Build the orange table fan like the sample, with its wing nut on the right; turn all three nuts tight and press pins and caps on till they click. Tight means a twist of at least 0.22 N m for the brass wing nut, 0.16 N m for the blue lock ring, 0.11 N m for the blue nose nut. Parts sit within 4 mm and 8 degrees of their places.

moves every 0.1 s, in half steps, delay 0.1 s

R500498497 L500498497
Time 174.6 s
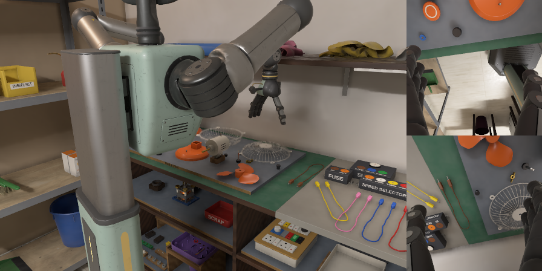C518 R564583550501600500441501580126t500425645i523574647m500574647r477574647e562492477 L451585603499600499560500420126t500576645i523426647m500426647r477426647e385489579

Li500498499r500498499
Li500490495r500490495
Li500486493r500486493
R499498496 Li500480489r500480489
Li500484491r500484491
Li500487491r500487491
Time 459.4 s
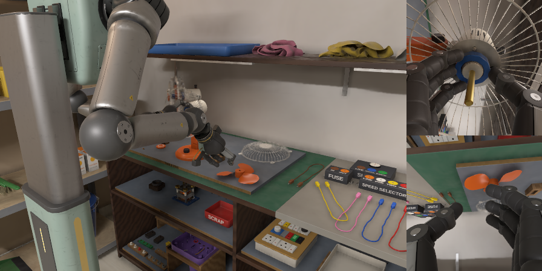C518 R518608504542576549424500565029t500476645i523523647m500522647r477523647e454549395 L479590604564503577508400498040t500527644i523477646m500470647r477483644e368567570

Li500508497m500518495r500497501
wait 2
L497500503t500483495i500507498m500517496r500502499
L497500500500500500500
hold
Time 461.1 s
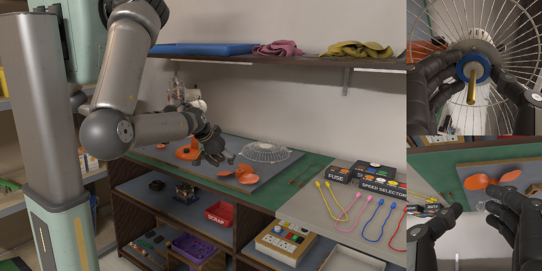C518 R518608504542576549424500565029t500476645i523523647m500522647r477523647e454549395 L479590604564503577509400497045t500530645i523475646m500468647r477480644e367567570

Lt500509500i500490501m500493499r500486502
Lt500505500m500498499r500489501
Lm500502499r500494500
Li500498500r500497500
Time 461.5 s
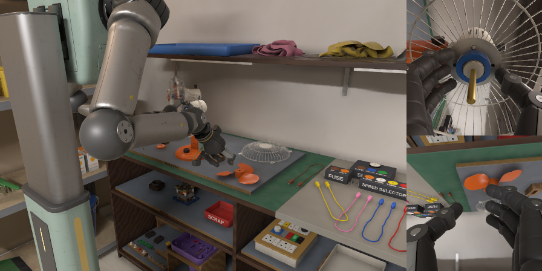C518 R518608504542576549424500565029t500476645i523523647m500522647r477523647e454549395 L479590604564503577509400497059t500538645i523466647m500461647r477467646e368567570

Lm500502500
hold
hold
L493500493
L485498484e488504484
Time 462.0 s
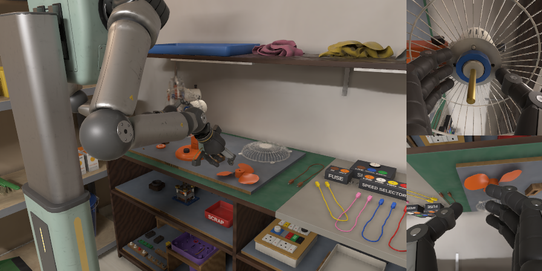C518 R518608504542576549424500565029t500476645i523523647m500522647r477523647e454549395 L479590604564503577509400497056t500538645i523464647m500464646r477465646e368567570

L473498470e474510469
L465496459e464512457
L458496451e461512454
L458496451e462508456
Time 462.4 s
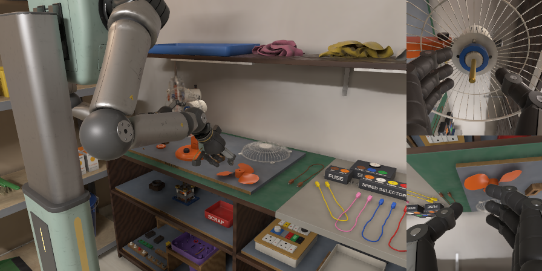C518 R518608504542576549424500565029t500476645i523523647m500522647r477523647e454548395 L474589597564504577509400497056t500538645i523464647m500464646r477465646e362569565

L468498462e476504476
L479498474e494498500
L488500487e501498507
hold
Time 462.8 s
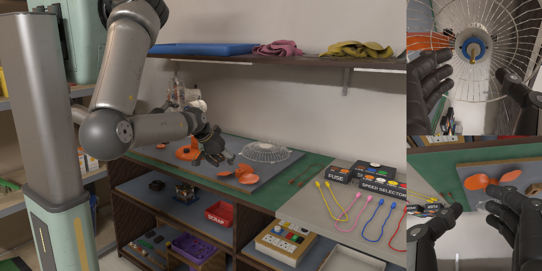C518 R518608504542576549424500565029t500476645i523523647m500522647r477523647e454548395 L467589590564503577509400497056t500538645i523464647m500464646r477465646e357570560

hold
hold
Li500499500r500499501
Lt500506502i500491501m500495502r500489502
Lt500518504i500472501m500482503r500469501
